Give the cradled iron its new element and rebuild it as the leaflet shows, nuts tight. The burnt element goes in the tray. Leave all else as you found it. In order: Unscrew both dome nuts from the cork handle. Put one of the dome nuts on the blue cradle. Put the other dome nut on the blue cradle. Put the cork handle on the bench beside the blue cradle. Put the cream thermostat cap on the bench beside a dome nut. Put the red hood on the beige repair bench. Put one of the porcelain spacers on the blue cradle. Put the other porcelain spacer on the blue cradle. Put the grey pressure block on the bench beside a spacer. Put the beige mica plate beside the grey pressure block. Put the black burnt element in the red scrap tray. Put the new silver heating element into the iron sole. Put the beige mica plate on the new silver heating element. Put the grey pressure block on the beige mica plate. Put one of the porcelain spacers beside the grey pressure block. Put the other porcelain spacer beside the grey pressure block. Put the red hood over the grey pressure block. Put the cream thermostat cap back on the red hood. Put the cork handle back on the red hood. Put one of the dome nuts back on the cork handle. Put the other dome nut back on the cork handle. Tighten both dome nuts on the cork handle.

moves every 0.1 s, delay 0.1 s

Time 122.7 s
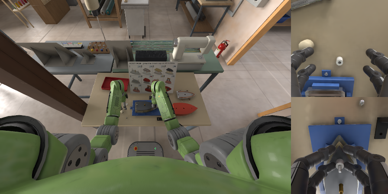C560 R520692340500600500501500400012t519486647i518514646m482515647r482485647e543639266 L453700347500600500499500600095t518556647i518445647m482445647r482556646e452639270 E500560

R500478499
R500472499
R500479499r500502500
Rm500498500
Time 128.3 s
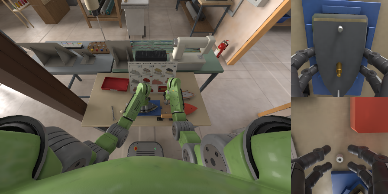C560 R549700352500600500501500400030t519477647i518523647m482523646r482477646e549638275 L498697339500600501497499600082t518549647i518451647m482453647r482546647e463639269 E500560

Lt500464492i500553484m500550484r500449484
Li500551485m500548485
L499497500t500466493
L499493499r500451484
L500483499
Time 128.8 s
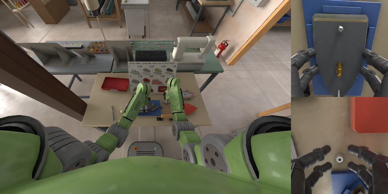C560 R549700352500600500501500400030t519477647i518523647m482523646r482477646e549638275 L498697339500600500497500600076t518546647i518454647m482456647r482544647e463639269 E500560

L500472500
L500464500
L500461499
L500470500
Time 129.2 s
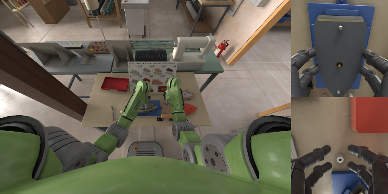C560 R549700352500600500501500400030t519477647i518523647m482523646r482477646e549638274 L497689338500600500497500600076t518546647i518454647m482456647r482544647e463637269 E500560

L500484500
hold
hold
L479495508
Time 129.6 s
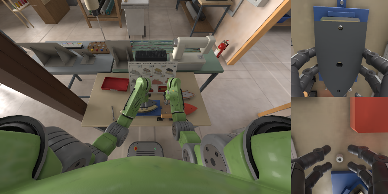C560 R549699352500600500501500400030t519477647i518523647m482523646r482477646e550638274 L497683339500600501497499600076t518546647i518454647m482456647r482544647e464635270 E500560

L457495515
L446495519
L446495519500501500500
L447496519
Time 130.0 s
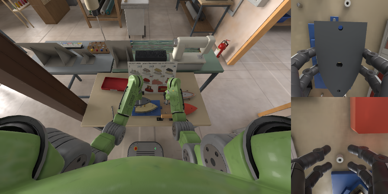C560 R549700352500600500501500400030t519477647i518523647m482523646r482477646e549638274 L483682344500600500497500600076t518546647i518454647m482456647r482544647e459635271 E500560

L448496518
L449498518
L451501518
L454512516
